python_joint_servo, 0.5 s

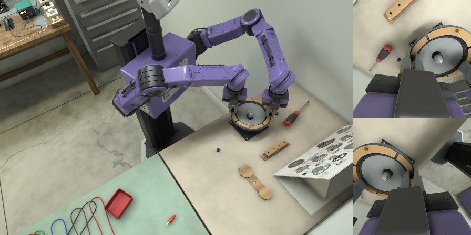R joints 143 -1 55 93 -9 -78 147, 414 62 108, 0 1 -100, -89 -46 -1, 13. L joints 123 28 62 83 -29 -100 14, 556 136 108, 1 -1 -100, -89 -45 0, 13. Torso joints 609. Base. Camera 743 -567 1000, -45 39 -80, 75 65 -10
right.servo_j([2.504, -0.022, 0.959, 1.626, -0.159, -1.357, 2.573])
right.gripper.move(0.013)
left.servo_j([2.139, 0.493, 1.087, 1.445, -0.514, -1.744, 0.238])
left.gripper.move(0.013)
torso.move(0.609)
base.move(0.000, 0.000, 0.000)

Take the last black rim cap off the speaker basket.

right.servo_j([2.403, 0.152, 0.991, 1.681, -0.157, -1.247, 2.458])
right.gripper.move(0.000)
left.servo_j([2.119, 0.688, 1.147, 1.605, -0.649, -1.493, 0.141])
left.gripper.move(0.000)
